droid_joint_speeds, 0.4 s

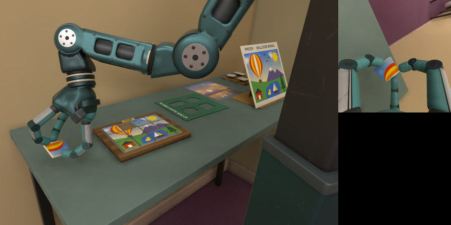R joints -63 19 80 21 -112 0, 212 441 70, -9 55 -83, 51 74 44, 41, tips 0 -35 139, 16 9 132, -28 16 138. Torso joints 811. Base. Camera -304 357 376, 85 -33 -42, -34 -94 4

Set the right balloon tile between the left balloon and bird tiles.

[0.23, 0.25, -0.38, -0.44, -0.02, -1.05, 0.82, 0.000, 0.000, 0.000, 0.000, 0.000, 0.000, -0.003, -0.002, 0.001, 0.000, 0.000, 0.000, 0.000]
